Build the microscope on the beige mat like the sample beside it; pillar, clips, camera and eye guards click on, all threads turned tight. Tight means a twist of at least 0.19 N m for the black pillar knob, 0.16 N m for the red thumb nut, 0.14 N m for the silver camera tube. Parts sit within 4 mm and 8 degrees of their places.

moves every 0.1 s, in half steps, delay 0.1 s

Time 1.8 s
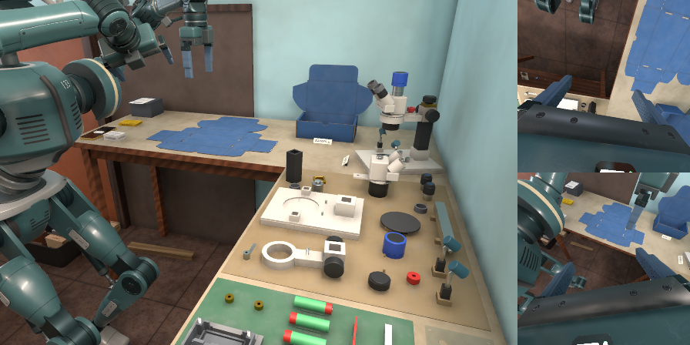C524 R431530471501552585596475513110e381514370 L455543519500600501533499594110e405504573

R541402505569558567500e475502477
R554408484569558573500e475504477
R565418464572558578500e473504476
R573432442574558582500e473504476
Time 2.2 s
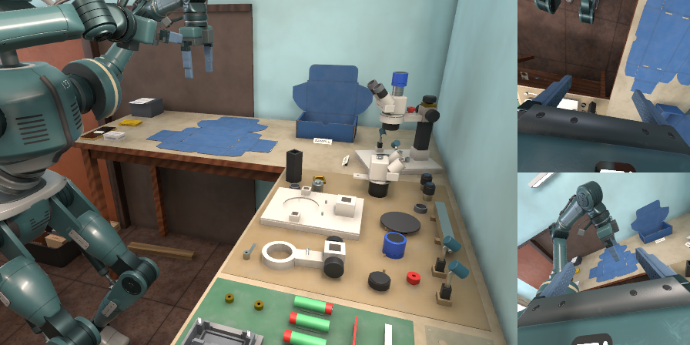C524 R442507470530507595586541470110e374514364 L455543519500600501533499594110e405504573

R578452422576558586500e472504478
R577474408577558585500
R572498393579558586500
R563522382579558586500e470506479
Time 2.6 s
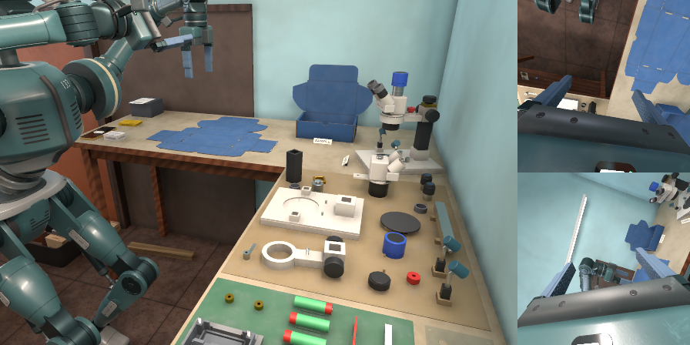C524 R459501451570492571526595486110e367515359 L455543519500600501533499594110e405504573

R546546380578558583500e470508479
R529574381577558582500e472508480
R509592385573560581500e471506482
R487606395568562580500e471506485
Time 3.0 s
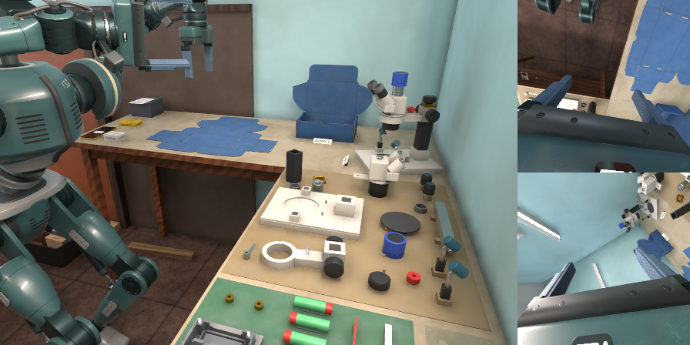C524 R466512428592509539476591535110e362516355 L455543519500600501533499594110e405504573

R465612407562560574500e472506486
R444616418558560573500e472506486
R427612429551560569500
R412604443542558567500
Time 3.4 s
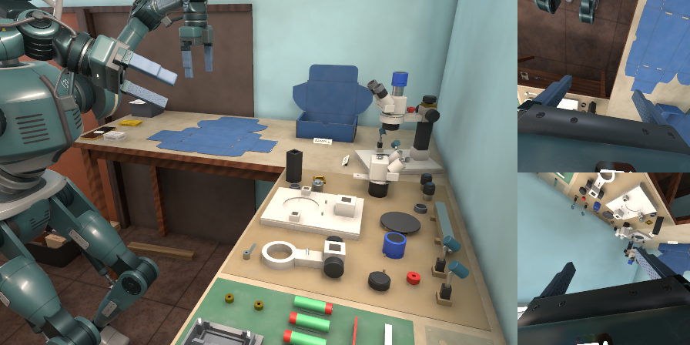C524 R455539407583555509466538586110e354519351 L455543519500600501533499594110e405504573

R404592454536554565500
R400576465530552559500
R399558472524550554500
R405538474518546546500
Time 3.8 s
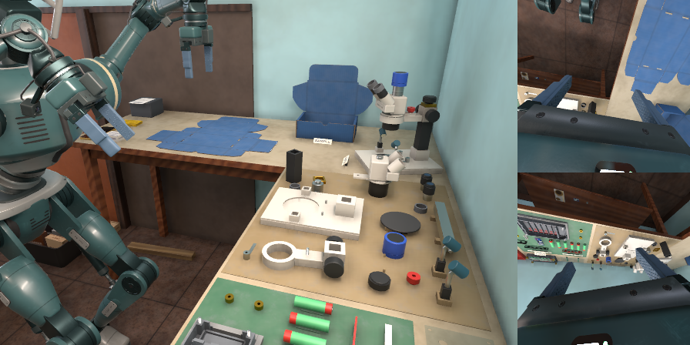C524 R437555399556583499490507599110e351520349 L455543519500600501533499594110e405504573

R414524479514542539500
R421514483512538535500
R431506487509532529500
R440504489507526525500
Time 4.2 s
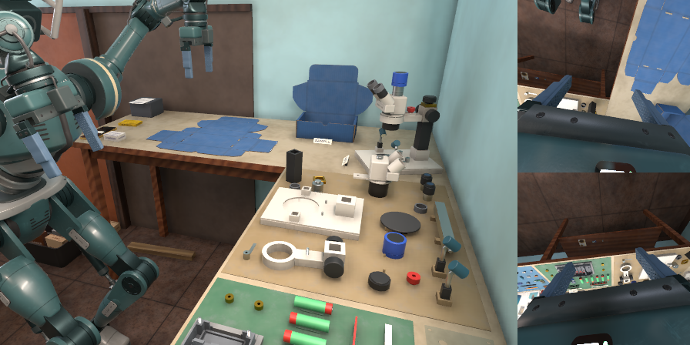C524 R418561394530595496520498598110e346521348 L455543519500600501533499594110e405504573

R451502491504520520500e493508496
R461500495501516517500e498508496
R471500496502512513500
R483500498500508508500
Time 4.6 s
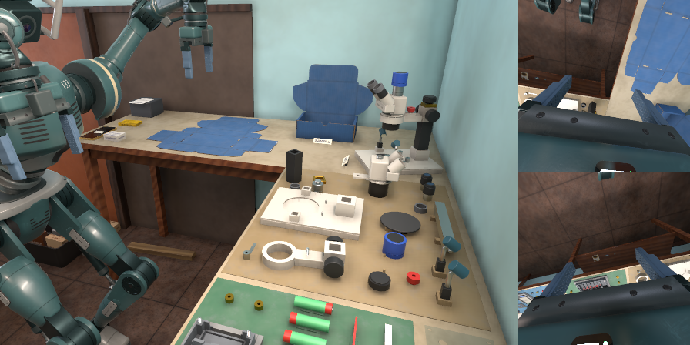C524 R408561392515599495535499594110e344522347 L455543519500600501533499594110e405504573

R493500499
hold
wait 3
L499498501
L499496504499498499500
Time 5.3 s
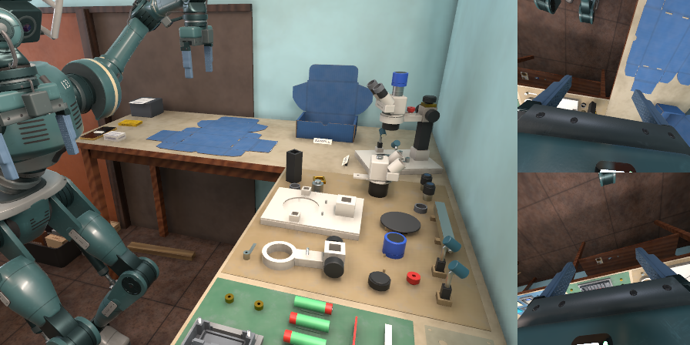C524 R406561392513599495537500593110e343522347 L455543519500600501533499594110e405504573

L499496507497496497500
L500494508497496497500e488500508
L499492510497496497500e485498508
L496488513496494496500e481500512
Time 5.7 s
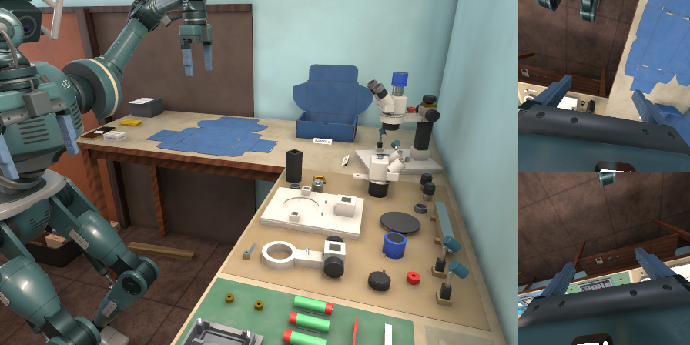C524 R407561392513599495537500593110e343522347 L455542521502600499531500595110e403504574

L497488516493494496500e478504515
L495486517491492495500e476506518
L495486520491492495500e474508520
L494484522490490494500e473508521
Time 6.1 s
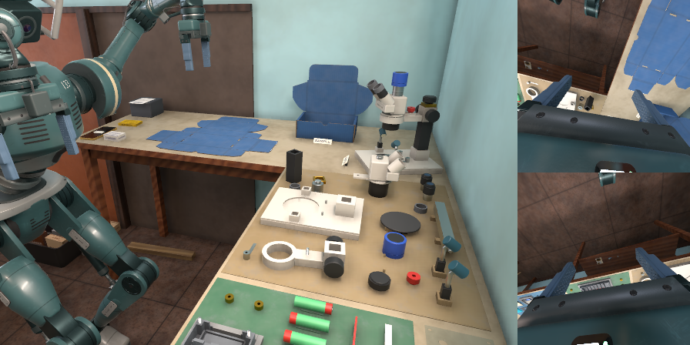C524 R406561392513599495537500593110e343522347 L453539525507600493525506597110e397505579

L493484523490490494500e470510522
L491484522487490494500e469512523
L491484522487490494500e467516525
L491484525485490492500e469520526
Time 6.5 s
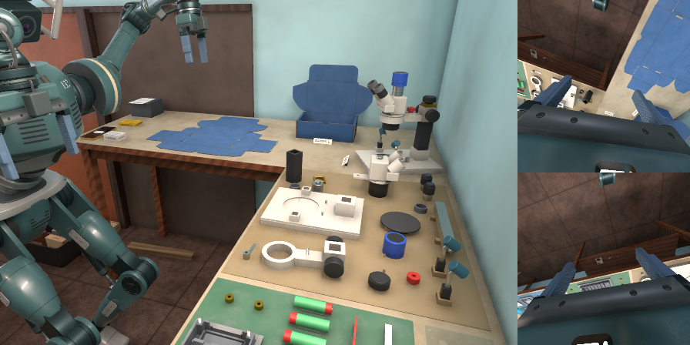C524 R407561392513599495537500593110e343522347 L452535529512598485519513597110e392507582

L490486526483490492500e468524527
L489486525483490492500e466526526
L488486522481490494500e469530526
L488486519480492493500e469534526
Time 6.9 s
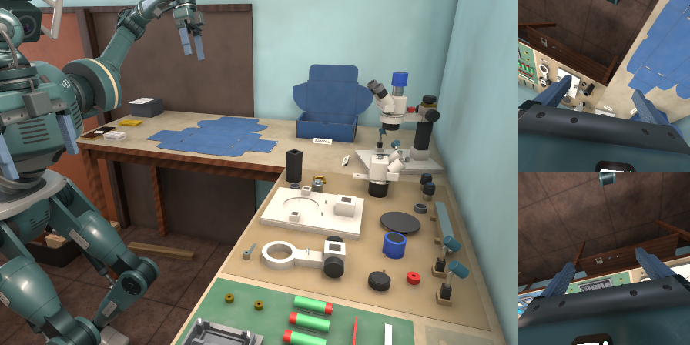C524 R406561392513599495537500593110e343522347 L449532535520594472512526596110e383514590

R500498500 L488488519478494491500e473536524
L488488516477494493500e476540524
L488488513476494494500e480542522
L488490511477496493500e481544521
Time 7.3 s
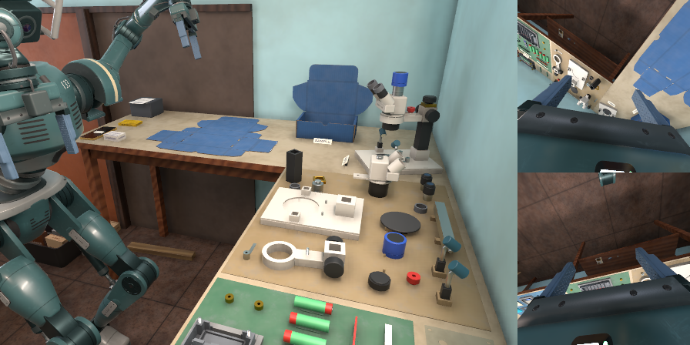C524 R406561392513599495537500593110e343522347 L447530538526587459510540591110e379521594

L489490506477498493500e486546519
L489488503476500494500
L490488499474500493500
L490488496474502493500e501550514
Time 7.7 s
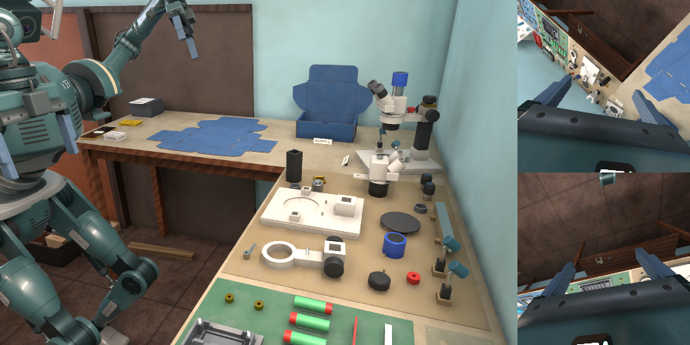C524 R406561392513599495537500593110e343522347 L444527540532575442512558581110e375533599

L488486492476504494500e508550512
L489484488477506493500e510548509
L489484482477508493500e513544506
L488482481478510494500e517542505
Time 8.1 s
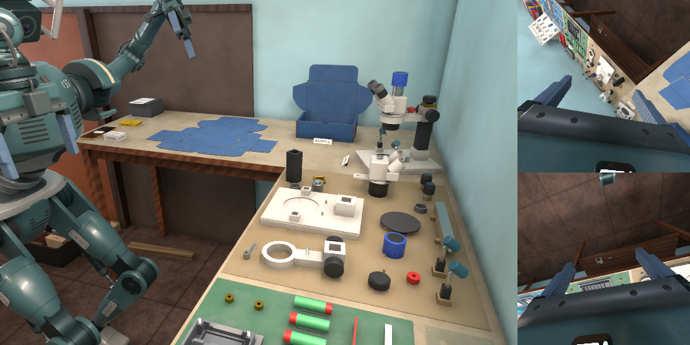C524 R406561392513599495537500593110e343522347 L442524537533561428518571568110e377544601

L487478478480510493500e526536501
L484476475481512491500e528538501
L484476473483512492500e527532500
L483474471484514494500e528522498
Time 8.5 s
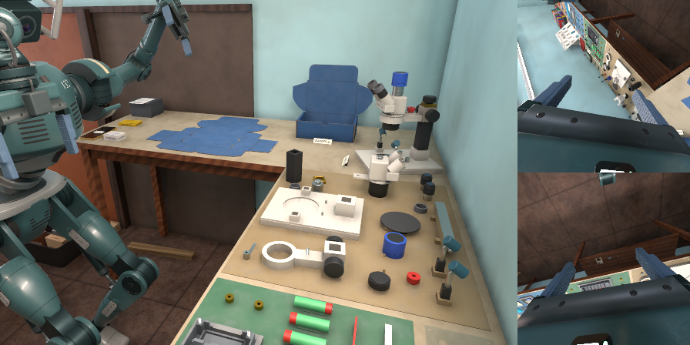C524 R407561392513599495537500593110e343522347 L439519532530548417528578555110e383552601

L478472470485514492500e532518497
Re500500500 L477470469487514491500e532516494
L475472467488514492500e531508495
Re500498500 L473472468491514492500e531504493
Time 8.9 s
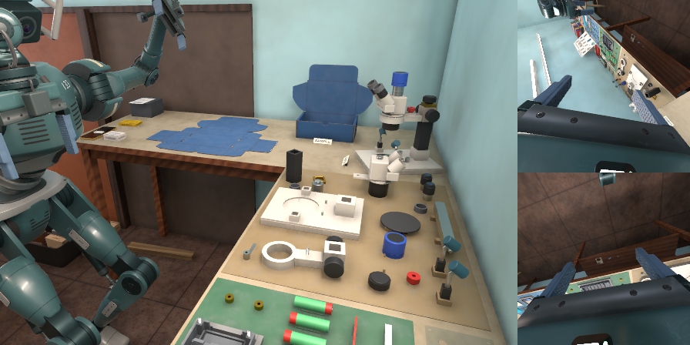C524 R406561392513599495537500593110e343522347 L435513526524539411537581545110e388555601

L474474466494514492500e534498492
L478478462498514493500e535488491
L490490448505516494500
L507508432518516495500e560460475
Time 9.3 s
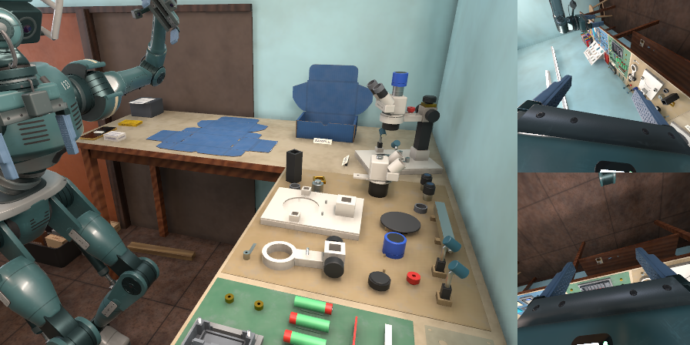C524 R406561392513599494537500593110e343522347 L430508516515536408547579539110e398552598

L530534422532514497500e565448467
L542556423540510498500e556436464
L547566429544508496500e550438462
L549576436545506497500e550442456
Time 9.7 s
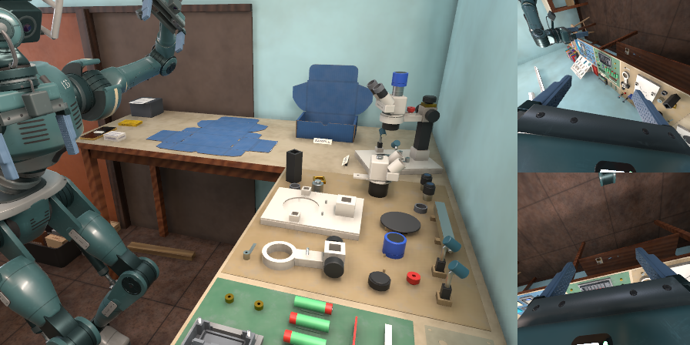C524 R406561392513599494537500593110e343522347 L438519500508560420553565554110e411539590

L546580445544506499500e547448453
L543578455542506498500e543454452
L536574463539506495500e537458453
L531572469539506495500e534462453
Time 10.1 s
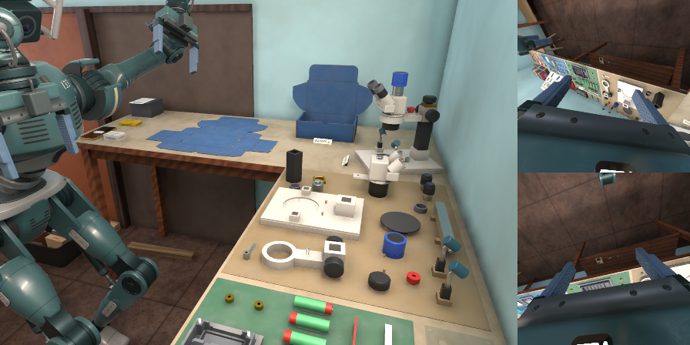C524 R406561392513599494537500593110e343522347 L447536489505582443556544570110e420529580

L527566476537508495500e530468454
L524562482535508494500e527472455
L523556486531506493500e522474458
L521548489528504493500e519478461
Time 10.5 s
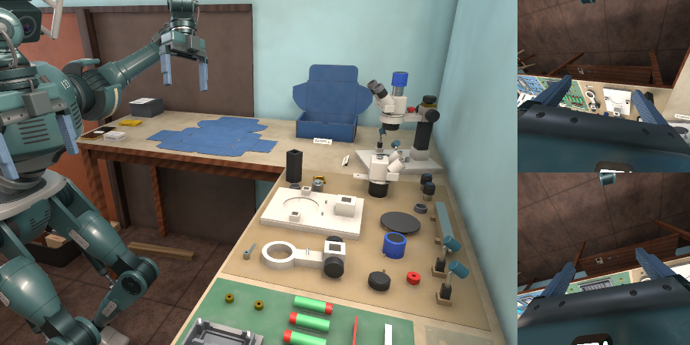C524 R406561392513599494537500593110e343522347 L452548485506593464561525575110e425524572

L517542493525504496500e516482464
L514536496522506496500e514484467
R500500500 L511530497520506496500e511486472
L510524498515504495500e509488475
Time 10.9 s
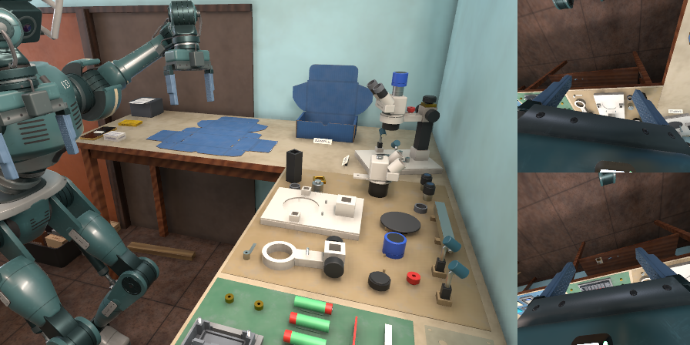C524 R406561392513599494537500593110e343522347 L456557483508598483565507575110e430519562

L507520498512502495500
L506514500510502498500
L503510500506502500500
hold
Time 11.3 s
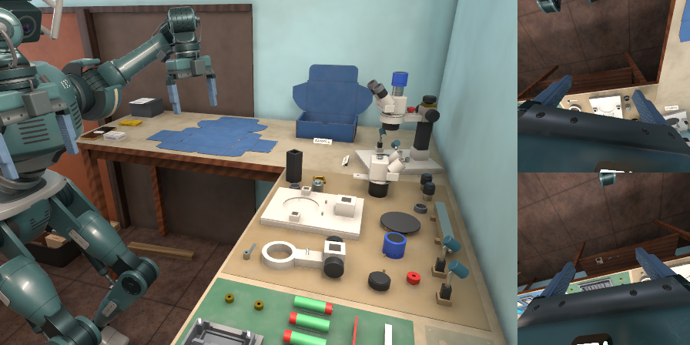C524 R406561392513599495537500593110e343522347 L458561483510599490567501575110e431518559

hold
hold
B502500501
B510502504
B522504508
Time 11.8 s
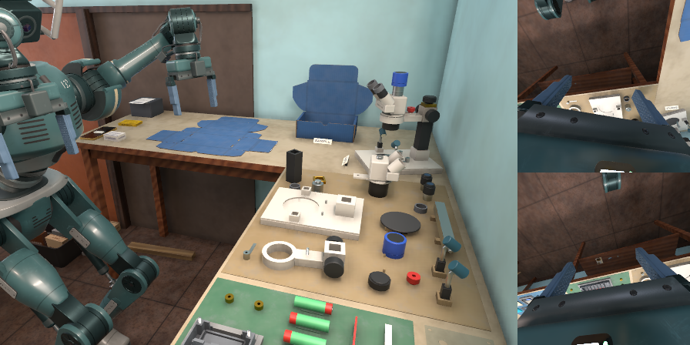C524 R407561392513599495537500593110e344522347 L458561483510599490567500575110e431518559

B534506512
B544507516
L503502500 B552509519
B558510522
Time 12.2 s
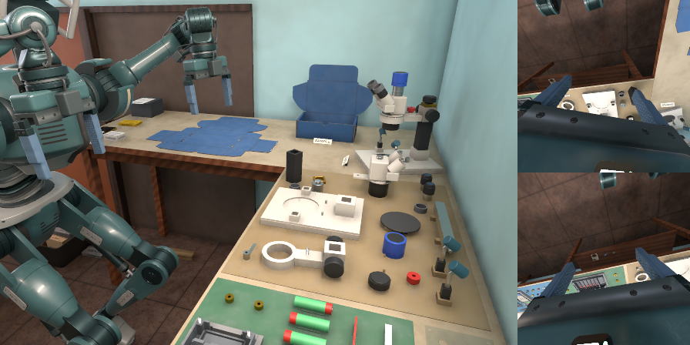C524 R423561392513599495534500594110e361522345 L471561485511599491564500577110e442518560

B562511523
B564511524
B562511523
B558510522
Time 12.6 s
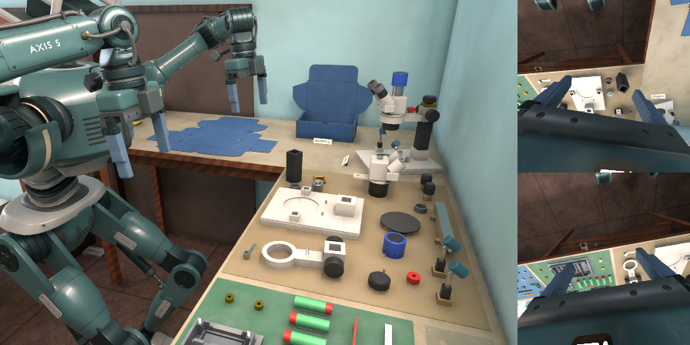C524 R455561394513599496527500596110e397522342 L497561489511599491559501581110e462518563

B552509520
B545508517
B536507514
B525504510
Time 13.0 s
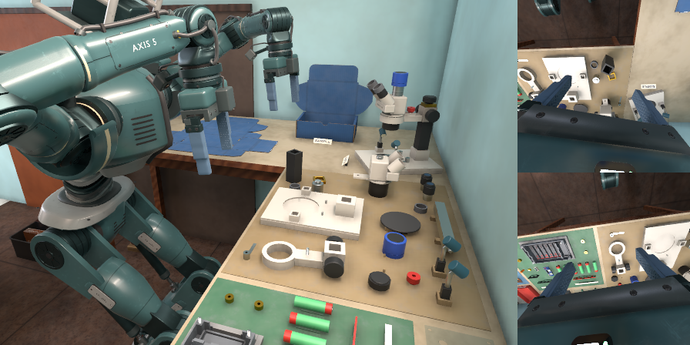C524 R484561397513599497521500598110e429522342 L519561495512599492553501585110e480518566

L497498500501500499500 B514502505
hold
hold
B500500501
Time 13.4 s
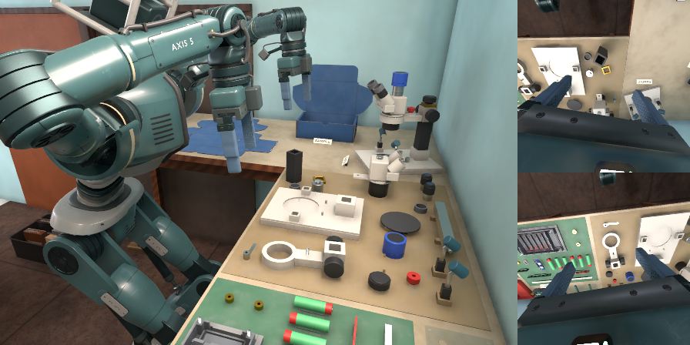C524 R492561398514599497519500598110e438522342 L526561497512599493552500585110e485518567

B503500501
B505501501
B505501502
B506501502
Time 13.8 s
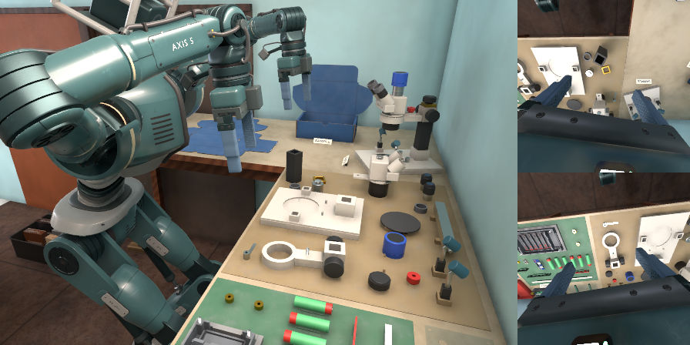C524 R493561399514599497519500598110e440522343 L527561497512599493552500586110e486518568

B506501502
B507501503
B508501503
B508501503
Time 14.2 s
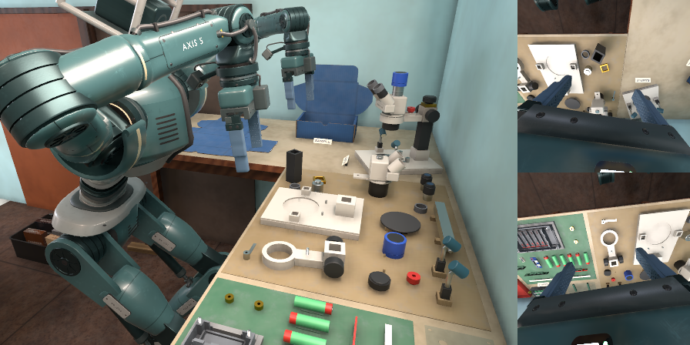C524 R496561399514599497518500598110e443522343 L529561498512599493551500586110e488518568

B509502503
B509502504
L500500500 B510502504
B510501504
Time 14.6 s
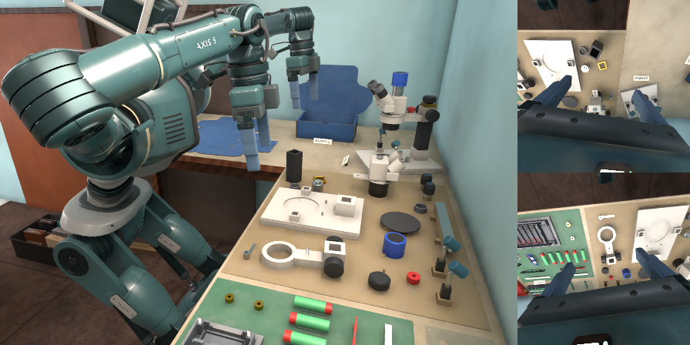C524 R501561400514599497517500598110e448522343 L532561500512599493550500587110e491518569

B510501504
B510501504
B511502503
B511502504
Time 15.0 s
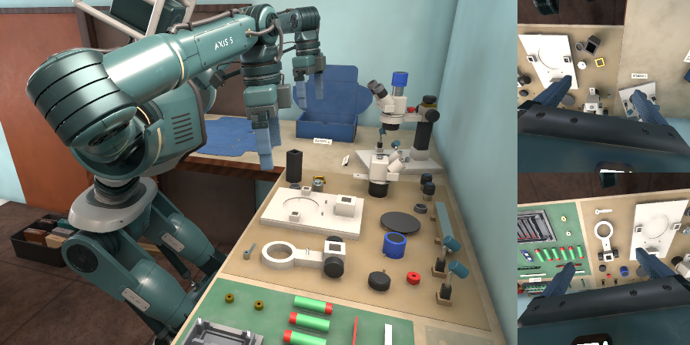C524 R506561401514599497516500599110e454522343 L536561501512599493549500587110e494518570

B511502504
B510502504
B510502504
B510501504
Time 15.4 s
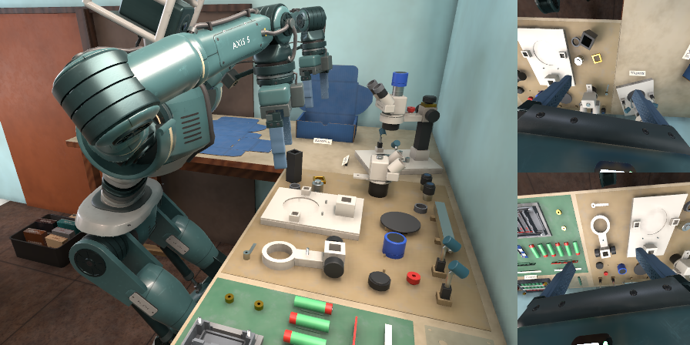C524 R512561402514599498515500599110e462522344 L541561503513599493548500588110e498518571

B510501503
B509501503
B508502503
B508502503
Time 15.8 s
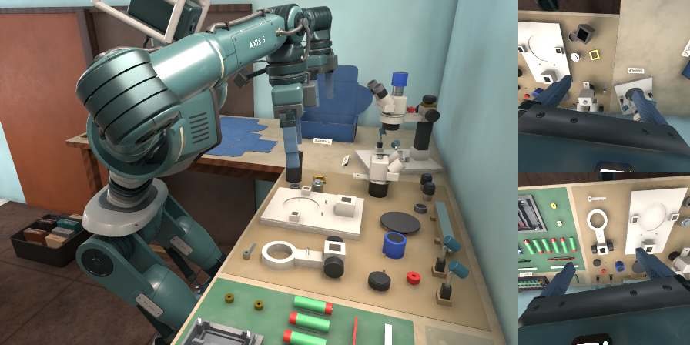C524 R517561403514599498514500599110e467522345 L545561504513599493547500588110e502518572

B508501503
B507501503
B506501502
B505501502
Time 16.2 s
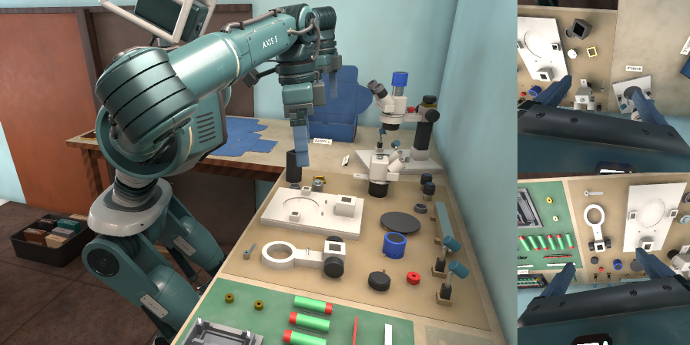C524 R521561404514599498513500599110e471522345 L548561505513599494546500589110e504518572

B504500502
B503500501
B502500501
hold
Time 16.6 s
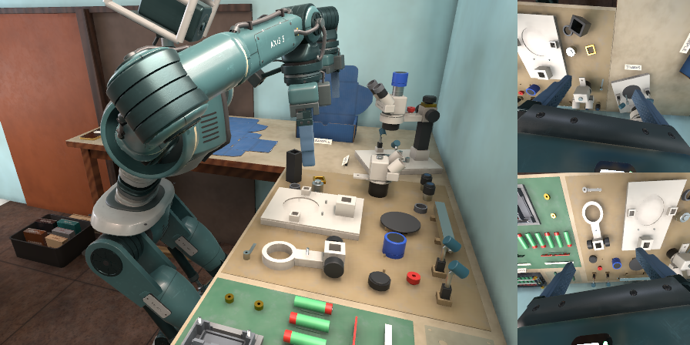C524 R523561405514599498513500599110e473522345 L550561505513599494546500589110e505518573

B501500500
hold
hold
hold
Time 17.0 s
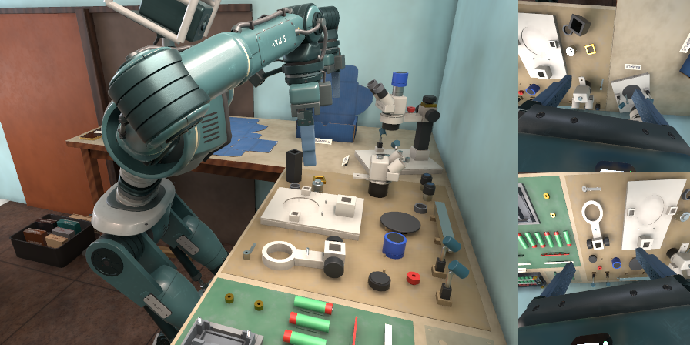C524 R523561405514599498513500599110e473522345 L550561505513599494546500589110e505518573

hold
hold
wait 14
R525514511500498500494
R551530521500494503500
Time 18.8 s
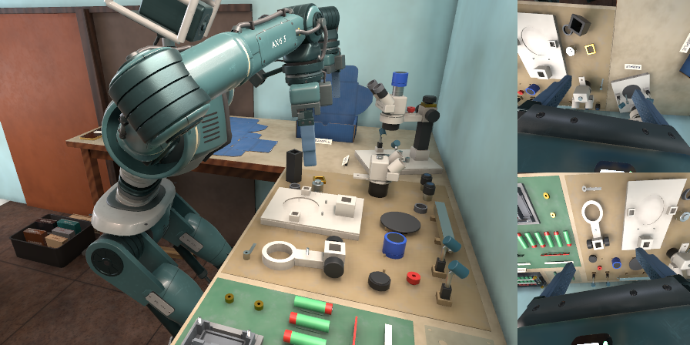C524 R523561405514599498513500599110e473522345 L550561505513599494546500589110e505518573

R573544530500490506500
R583548534502488504500
R584550535500488503500e568502544
R586552536500486503500e568504550
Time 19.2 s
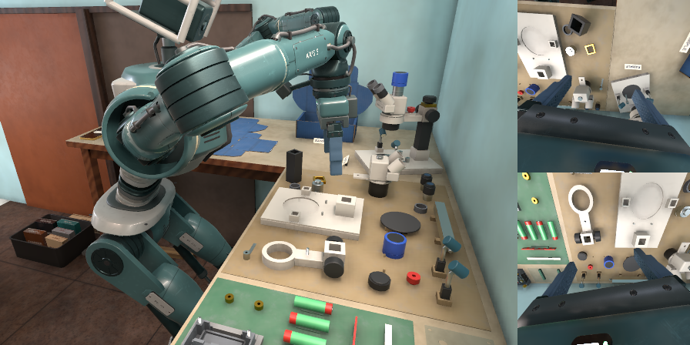C524 R539570412510599499505500600104e489522354 L550561505513599494546500589110e505518573

R587552538500484506500
R588552536500484506500
R587550535500484503500
R586550536500484503500
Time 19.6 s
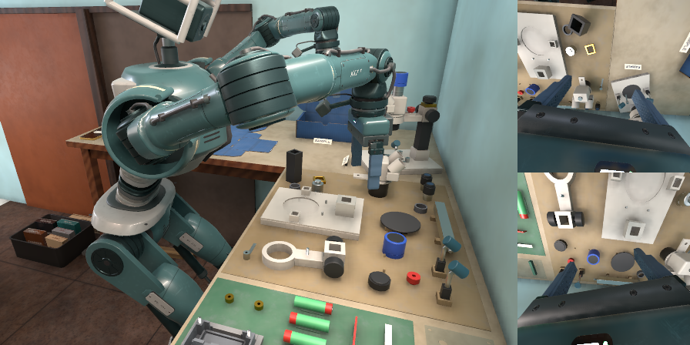C524 R556580419506600500495500600104e501525364 L550561505513599494546500589110e505518573

R586550536499486504500
R586552536499486504500e556532582
R573552530500488503500
R554552521501492501500
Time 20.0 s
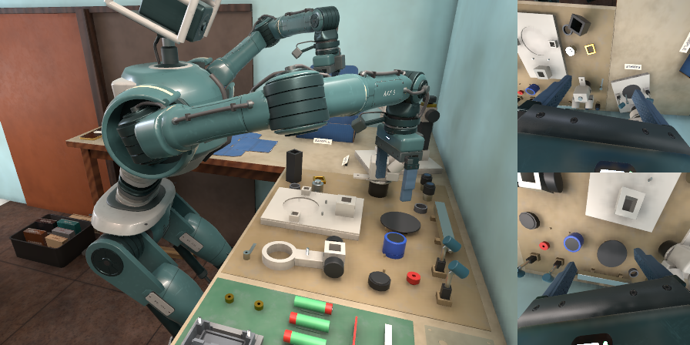C524 R576593428502600500483501599104e516534383 L550561506513599494546500589110e505518573

R532546512500496500500
R514534505
R504522501500498500500
R503514500
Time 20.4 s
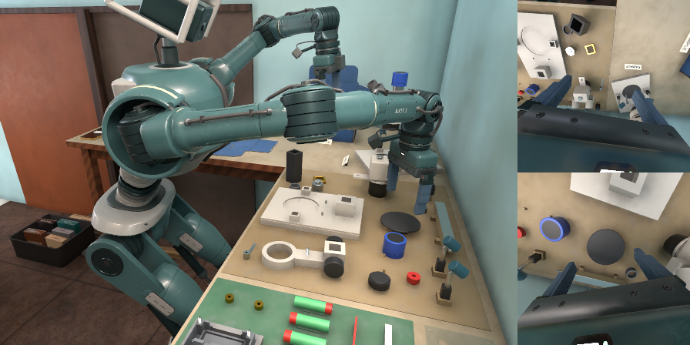C524 R582601430501600500480500598104e519539388 L550561505513599494546500589110e505518573

R501508501
R500506500
hold
hold
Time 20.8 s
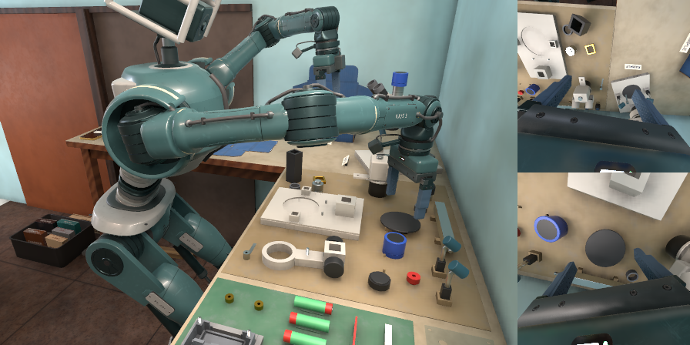C524 R582604430501600500479500598104e519541388 L550561505513599494546500589110e505518573

hold
R500518503
R499536504501500499500
R499542504
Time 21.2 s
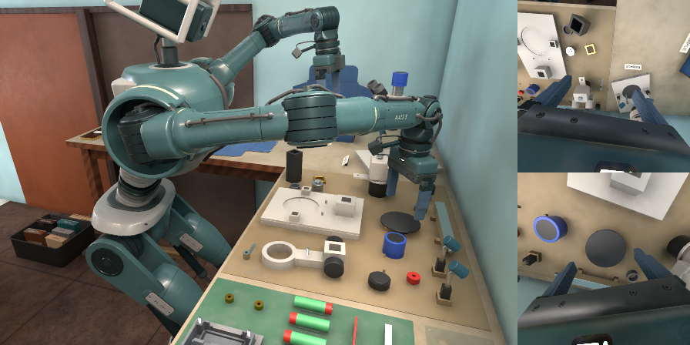C524 R582606431501600500479500598104e520543388 L550561506513599494546500589110e505518573

R499536501
R499530501
R500526500
R500514500
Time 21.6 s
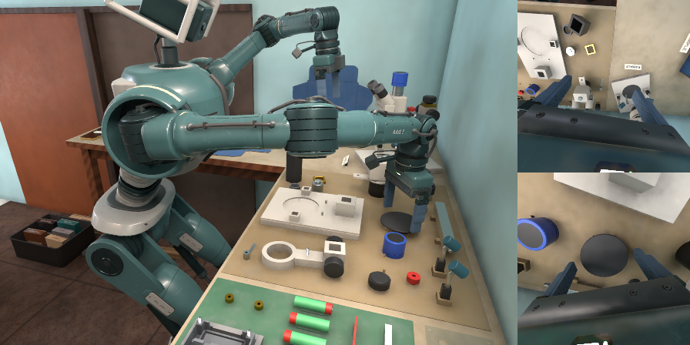C524 R582613431501600501479499598104e520546388 L550561506513599494546500589110e505518573

hold
hold
R500500500500500500496
hold
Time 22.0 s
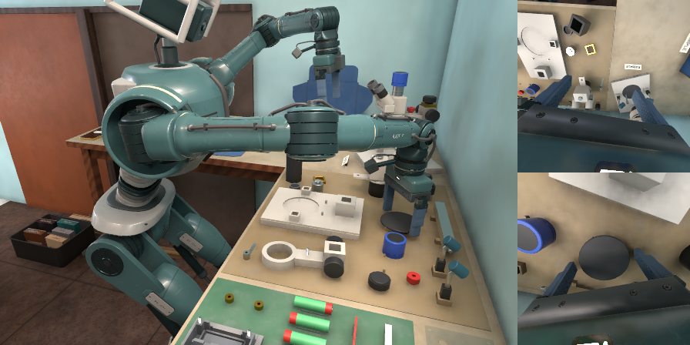C524 R582615431501600501479500598104e520547388 L550561506513599494546500589110e505518573

R500500500500500500496
hold
R500500500500500500496
hold
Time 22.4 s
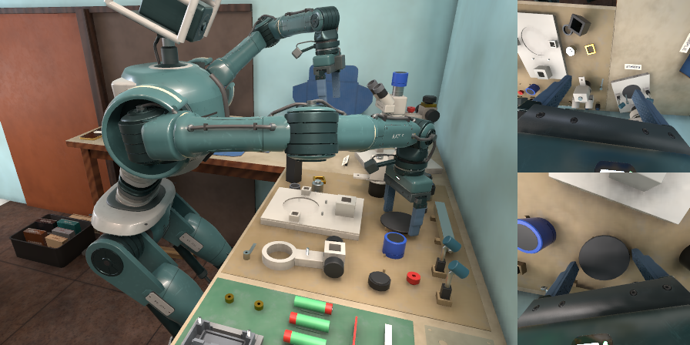C524 R582615431501600501479500598094e520547388 L550561505513599494546500589110e505518573

R500500500500500500496
hold
R500500500500500500496
hold
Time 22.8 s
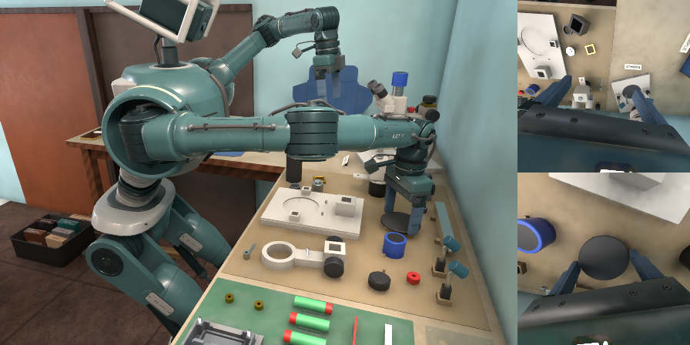C524 R582615431501600501479500598089e520547388 L550561505513599494546500589110e505518573

hold
hold
R497476500500500500496e499478501
R489452503
R469434510
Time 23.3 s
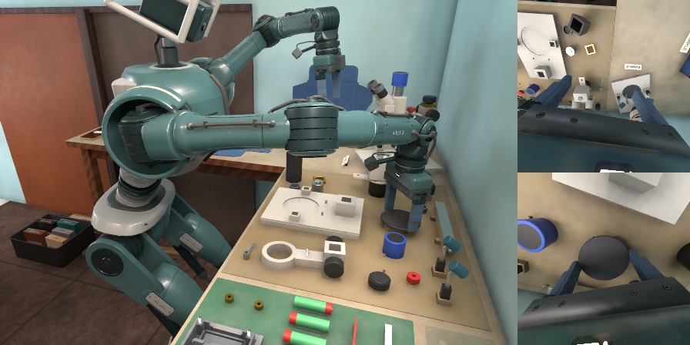C524 R581612431502600501479500598088e520545388 L550561505513599494546500589110e505518573

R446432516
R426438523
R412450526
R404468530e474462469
